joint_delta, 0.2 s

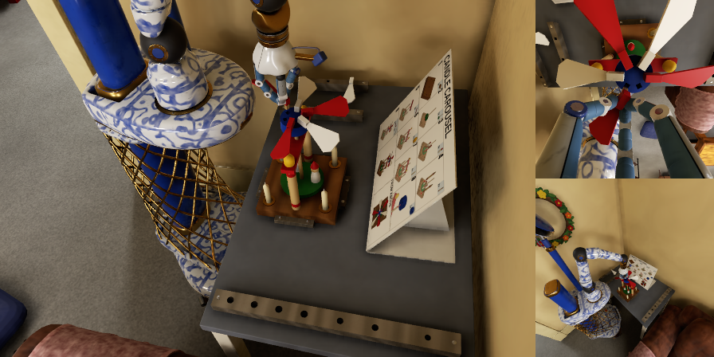R joints -25 4 -31 119 4 63 98, 389 -20 1081, -8 3 -100, -26 -96 -1, 5, tips 0 -19 146, 6 3 146, -4 3 146. Torso joints 579. Base. Camera 839 -630 1694, -43 49 -75, 84 52 -14

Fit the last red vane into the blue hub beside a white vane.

R501507499500500491499506t500519490i477487482m522487482
